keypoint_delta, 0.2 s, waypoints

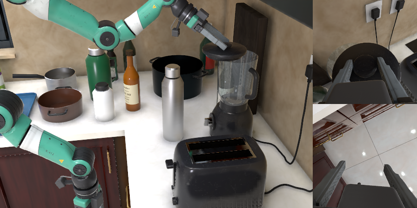R -214 812 726, 0 100 0, -41 0 -91, 80. L 216 386 1112, 77 59 -24, -29 0 -96, 51. Base. Camera 799, -1 48 88, 100 3 0

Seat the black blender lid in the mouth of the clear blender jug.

R500500500500500500500500500 L541507522507498514498498496 B500500500
